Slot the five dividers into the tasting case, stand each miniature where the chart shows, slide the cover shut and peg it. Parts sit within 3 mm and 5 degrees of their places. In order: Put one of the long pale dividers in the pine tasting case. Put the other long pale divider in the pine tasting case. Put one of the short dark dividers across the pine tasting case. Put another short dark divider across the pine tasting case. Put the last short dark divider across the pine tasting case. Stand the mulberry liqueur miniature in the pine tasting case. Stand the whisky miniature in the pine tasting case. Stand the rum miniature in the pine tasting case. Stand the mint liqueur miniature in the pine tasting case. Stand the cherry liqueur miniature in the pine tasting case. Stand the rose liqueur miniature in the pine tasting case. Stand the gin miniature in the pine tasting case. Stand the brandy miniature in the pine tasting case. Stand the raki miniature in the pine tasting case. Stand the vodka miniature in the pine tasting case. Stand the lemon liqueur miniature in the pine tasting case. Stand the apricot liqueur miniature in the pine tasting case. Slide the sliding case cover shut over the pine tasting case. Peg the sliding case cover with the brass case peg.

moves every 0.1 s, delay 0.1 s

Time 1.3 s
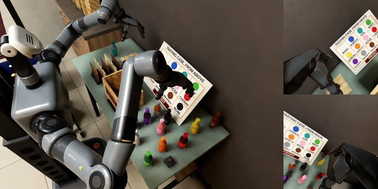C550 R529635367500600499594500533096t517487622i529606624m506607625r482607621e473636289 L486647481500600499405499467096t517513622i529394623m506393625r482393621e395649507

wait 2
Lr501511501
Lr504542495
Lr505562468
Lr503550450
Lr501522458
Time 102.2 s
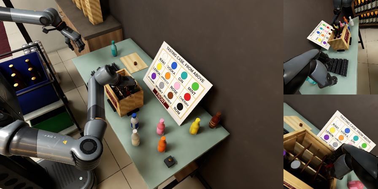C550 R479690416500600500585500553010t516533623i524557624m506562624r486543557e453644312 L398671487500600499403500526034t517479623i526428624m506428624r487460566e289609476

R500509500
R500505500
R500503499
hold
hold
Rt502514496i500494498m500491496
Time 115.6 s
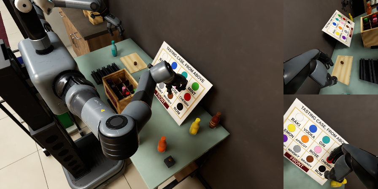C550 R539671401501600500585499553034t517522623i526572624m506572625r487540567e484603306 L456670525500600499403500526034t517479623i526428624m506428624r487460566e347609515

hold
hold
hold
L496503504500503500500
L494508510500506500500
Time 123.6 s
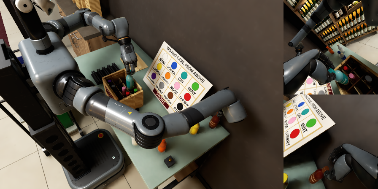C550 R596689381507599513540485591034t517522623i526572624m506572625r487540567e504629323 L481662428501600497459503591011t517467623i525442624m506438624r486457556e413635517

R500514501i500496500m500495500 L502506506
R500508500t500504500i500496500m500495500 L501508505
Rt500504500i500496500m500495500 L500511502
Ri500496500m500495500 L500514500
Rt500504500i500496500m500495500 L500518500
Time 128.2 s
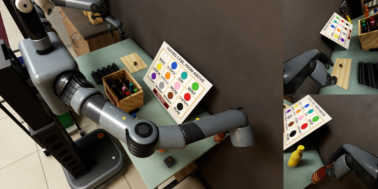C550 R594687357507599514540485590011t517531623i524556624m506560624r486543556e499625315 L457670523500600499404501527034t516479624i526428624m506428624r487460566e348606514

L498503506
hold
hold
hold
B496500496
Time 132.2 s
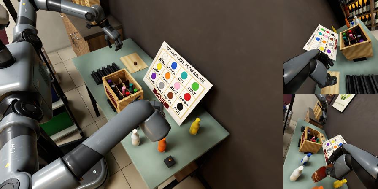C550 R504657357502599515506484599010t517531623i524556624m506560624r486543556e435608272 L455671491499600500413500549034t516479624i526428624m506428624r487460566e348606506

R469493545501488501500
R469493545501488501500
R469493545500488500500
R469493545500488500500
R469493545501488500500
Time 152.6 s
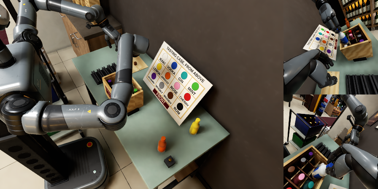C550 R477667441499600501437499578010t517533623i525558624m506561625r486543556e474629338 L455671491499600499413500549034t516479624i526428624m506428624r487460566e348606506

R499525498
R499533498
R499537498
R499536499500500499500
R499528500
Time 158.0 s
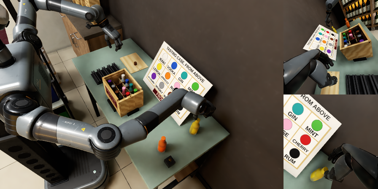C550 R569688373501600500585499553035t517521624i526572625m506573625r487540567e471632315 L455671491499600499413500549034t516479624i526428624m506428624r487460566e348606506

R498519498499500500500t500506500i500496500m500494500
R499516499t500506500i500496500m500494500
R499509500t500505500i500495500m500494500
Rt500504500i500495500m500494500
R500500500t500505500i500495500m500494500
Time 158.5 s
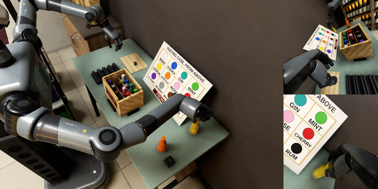C550 R568694373501600499585500553021t517528624i525566625m506565625r487540567e470635315 L455671491499600499413500549034t516479624i526428624m506428624r487460566e348606506

Rt500505500i500495500m500494500
R500500500t499500500i500495500m500499499
Ri500495500
Rt500500499i500495500
Rt500506498i500499499m500497499
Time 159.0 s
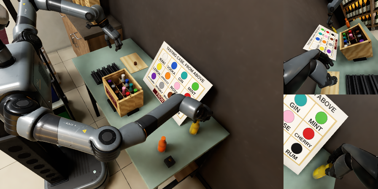C550 R568694373501600499585500553015t517529624i525560625m506562625r487540567e471635315 L455671491499600499413500549034t516479624i526428624m506428624r487460566e348606506

Rt501515496i500496498m500494498r500500498
Rt502518495i500494497m500492497r500500497
R500498500r500500497
R499488500r500500497
R498475501m500491497r500500497
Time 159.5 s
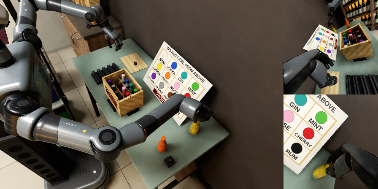C550 R568693373501600499585500553012t517532623i525559624m506561625r487540563e470634315 L455671491499600499413500549034t516479624i526428624m506428624r487460566e348606506

R492462505t502517495i499492498m500490496r500500497
R484455510t502519494i499491497r500500497e498479487
R475456515t502521493i499490497m500489495e497478485
R468462520500500500500r500501497
R463469524
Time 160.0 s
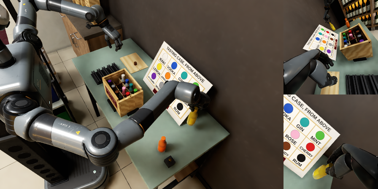C550 R558672379501600499585499553011t517532623i525559625m506561625r487541559e469625307 L455671491499600499413500549034t516479624i526428624m506428624r487460566e348606506

R460474526
R458480527r500501499
R457482528501500500500
R456484528
R456486528e501493503
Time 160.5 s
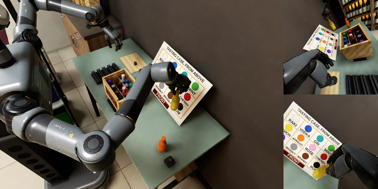C550 R535661395502600500585498552011t517532623i525559625m506561625r487542557e467621303 L455671491499600499413500549034t516479624i526428624m506428624r487460566e348606506

R456487528e502493505
R456488529e503492508
R456488529e505495513
R456487528e506497516
R456487528e506495517
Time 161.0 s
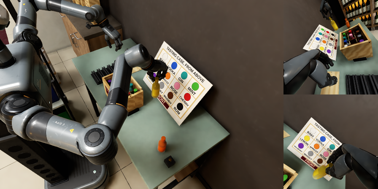C550 R511654411502600500585498552011t517532623i525559625m506561625r486542557e469618309 L455671491499600499413500549034t516479624i526428624m506428624r487460566e348606506

R456488528500499500500e506493520
R456487529
R456487529
R455489528
R455491528
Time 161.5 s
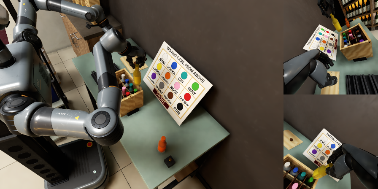C550 R487648427502600500585498553011t517532623i525559625m506561625r486542557e473614323 L455671491499600499413500549034t516479624i526428624m506428624r487460566e348606506

R455494529
R456498528e501494536
R459506526e499496535
R464516523e499502530
R478528514501500500500e499511520
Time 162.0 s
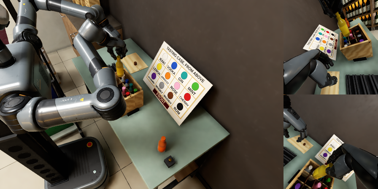C550 R464651443503600501585497553011t517532623i525559625m506561625r486542557e473613342 L455671491499600499413500549034t516479624i526428624m506428624r487460566e348606506

R491535506e501516507
R498532501e501513501
R500524499
R500512499
R499503500
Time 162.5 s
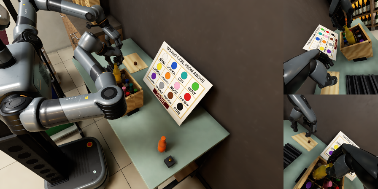C550 R463664443503600501585497553011t517532623i525559625m506561625r486542557e473619344 L455671491499600499413500549034t516479624i526428624m506428624r487460566e348606506

hold
hold
R498500502
R496502503
R497506503
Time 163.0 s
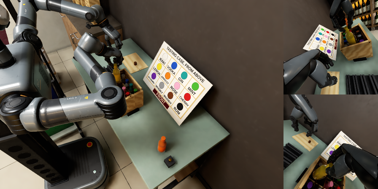C550 R462665444503600501585497553011t517532623i525559625m506561625r486542557e473619345 L455671491499600499413500549034t516479624i526428624m506428624r487460566e348606506

R498510502
R499514501
R500519500
R500527500
R500534500
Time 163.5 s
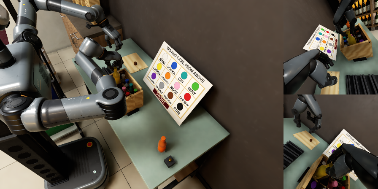C550 R461675445503600501585497553011t517532623i525559625m506561625r486542557e473624346 L455671491499600499413500549034t516479624i526428624m506428624r487460566e348606506

R500535500500500501500e499516501
R500532499499500502500e499511501
R501524499
R501516499
R500511499
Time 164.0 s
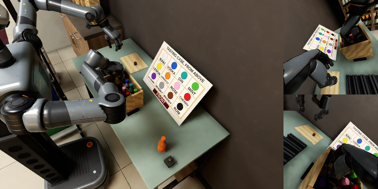C550 R462690445501600500585499553011t517532623i525559625m506561625r486542557e473631346 L455671491499600499413500549034t516479624i526428624m506428624r487460566e348606506

R499508500500500501500
R500505500
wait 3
Rt501510497i500495498m500494498
R500501499t500500501i500499500m500499500
Rt500499500i500501500m500501500
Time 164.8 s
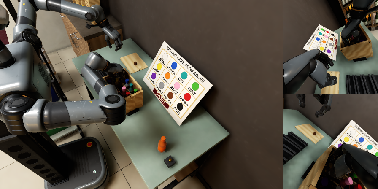C550 R461692445500600500585500553012t517532624i525559625m506561625r486542557e473632346 L455671491499600499413500549034t516479624i526428624m506428624r487460566e348606506

R500499499t500499500i500502500m500502500
R500490500t500499499i500503500m500503500
R501480499t500502499i500499500m500499500
R503478496t500497500i500505500m500504500
R506481490t500491500i501511500m500509500r500499505
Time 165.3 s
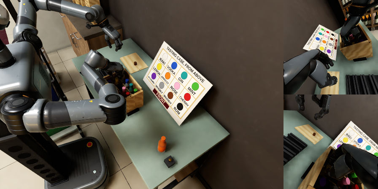C550 R462687444500600500585500553015t517530623i525561625m506563625r486542557e473630345 L455671491499600499413500549034t516479624i526428624m506428624r487460566e348606506

R514486478500497500500r500498506e504487472
R521492467499493500500t500495500r500498507
R526496460500490500500r500499505
R529498457500488500500
R529499456500488500500r500500502e490489440
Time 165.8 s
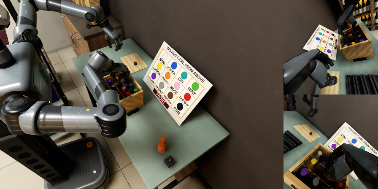C550 R472681429500600500578500562034t517521624i526572625m506572625r487540565e473625321 L455671491499600499413500549034t516479624i526428624m506428624r487460566e348606506

R528499457500488500500e484486444
R528500457500487500500e479486450
R529501457499487500500e477485454 Le500501500
R529499457500488500500
R529499456500488500500
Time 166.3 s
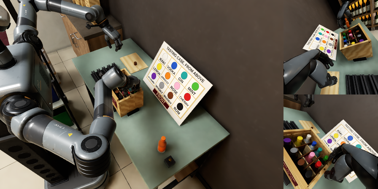C550 R487681405500600500561500579034t517521624i526572625m506572625r487540566e461617294 L455671491499600499413500549034t516479624i526428624m506428624r487460566e348606506

R529501456499487500500
R529500457499487500500
R530500457500488500500
R530500457500487500500
R529500456499487500500
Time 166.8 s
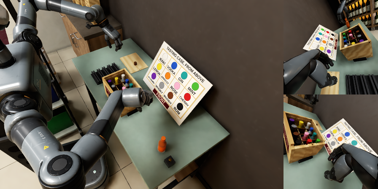C550 R503681380500600500541500591034t517521624i526572625m506572625r487540566e450610282 L455671491499600499413500549034t516479624i526428624m506428624r487460566e348606506

R528501456499487500500
R528502457499487500500e498500498
R527502458500487500500e502502501
R525503462500489500500e503503502
R522506467500492500500
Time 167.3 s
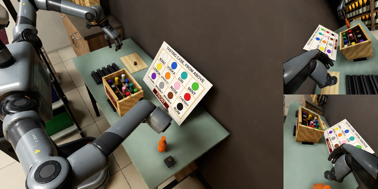C550 R518682356501600500518500598034t517521624i526572625m506572625r487540566e448610281 L455671491499600499413500549034t516479624i526428624m506428624r487460566e348606506

R515510478499495500500
R507512489
R502507497
R500502499
hold
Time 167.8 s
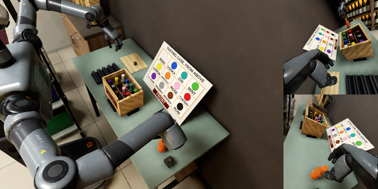C550 R523686348500600500511500599034t517521624i526572625m506572625r487540566e450613282 L455671491499600499413500549034t516479624i526428624m506428624r487460566e348606506

R500500500
R500501500
R498509500
R496517501t500503500i500497500m500496500
R497519501t500506500i499495500m500494500
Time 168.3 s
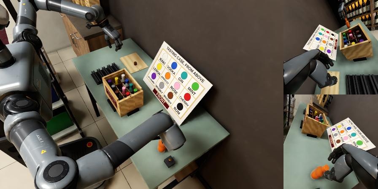C550 R522690348501600499512501599033t517522624i526572625m506572625r487540566e450614282 L455671491499600499413500549034t516479624i526428624m506428624r487460566e348606506

R499517500i499495500m500494500
R500510500t500505500i499494500m500494500
Rt500504500i499494500m500494500
Rt500504500i499494500m500494500
Rt500505500i499494500m500494500
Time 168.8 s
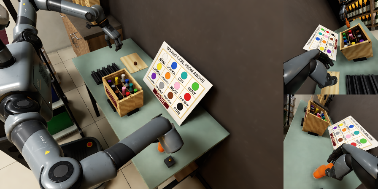C550 R522695348500600499512501599016t517529624i525562625m506562625r487540566e451616282 L455671491499600499413500549034t516479624i526428624m506428624r487460566e348606506

Rt500500499i499494500m500498499
Ri499494500
Rt501507498i500497499m500495498
Rt501516497i500496498m500492498r500501498
Rt502519495i500495497m500491497r500500497
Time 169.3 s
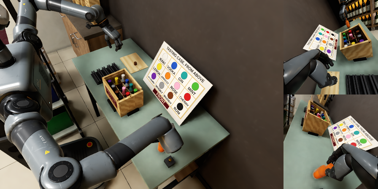C550 R522695348500600499512501599012t517530624i524558625m506560625r487540566e451616282 L455671491499600499413500549034t516479624i526428624m506428624r487460566e348606506

Ri499493497r500500497
R500498500r500500497 L501501501t500502500i500498500m500498500
R500488500m500490495r500500497 L507506504500501500500
R499475501t501517495r500500497 L514512509500502500500
R496462507t502519494i499491497m500489495r500500497 L522519515500504500500
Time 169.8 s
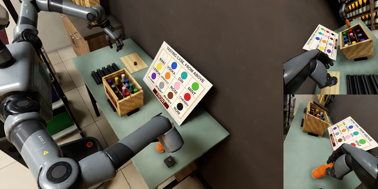C550 R522690348501600499512501599011t517531624i524558625m506560625r487540561e450614281 L458674493499600499414500550037t516480624i526426624m506426624r487460566e351611508

R491455515t502520494 L528525519500506500500
R485456523t502522492i499490496m500488494r500501498e493484498 L531527521500507500500
R480462530501500500500r500501498e495484500 L532528521500507500500
R476469536 L532529520501507499500
R474474539 L531531519501508499500
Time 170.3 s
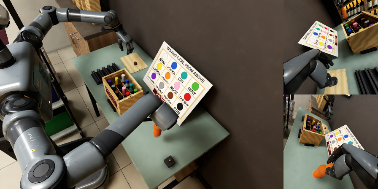C550 R513669362501600500512500599010t517532623i524558624m506560625r487541557e447606281 L475689503499600498421500561037t516480624i526426624m506426624r487460566e371632510

R473479541t502521493r500501499 L528534518501508500500
R472482542 L524537516501507500500
R471485544 L518539512501507499500
R471487544501500500500 L512537509501506499500
R471487543 L506529505501504500500e517509489
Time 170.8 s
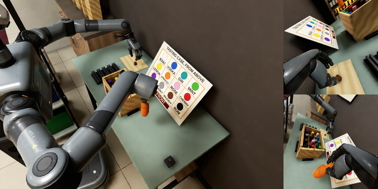C550 R499659386501600500512500599011t517532624i524558624m506560625r486542557e451605286 L487709510499600498430501572037t516480624i526426624m506426624r487460566e391645503

R471487543e515494519 L502519501
R470487544e516493522 L500509500
R470488544e516494524 L499503500
R470489544501500500500e516494527
R471490544
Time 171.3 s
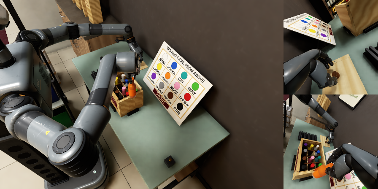C550 R483653410501600501512499599011t517532624i524558624m506560625r486542557e461601299 L488715511499600499431500573037t516480624i526426624m506426624r487460566e394647501

R471491544
R472493543
R474498540
R477505534501499500500e509499531
R486517521e506503519
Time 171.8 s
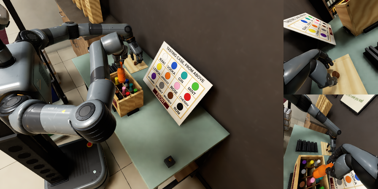C550 R469651433501600501511499599011t517532624i524558624m506560625r486542557e469600318 L488715511499600499431500573037t516480624i526426624m506426624r487460566e393647501

R494527508501500500500
R499527500
R500522499
R500512499
hold
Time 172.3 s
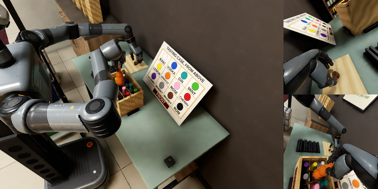C550 R467663435501600502511498599011t517532624i524558624m506560625r486542557e471605321 L488715511499600499431500573037t516480624i526426624m506426624r487460566e393647501

hold
hold
R500503497 L499506500500500499500
R500506496 L498513500t500497500i500502500m500502500
R499509497 L498515499t500494500i500504500m500505500
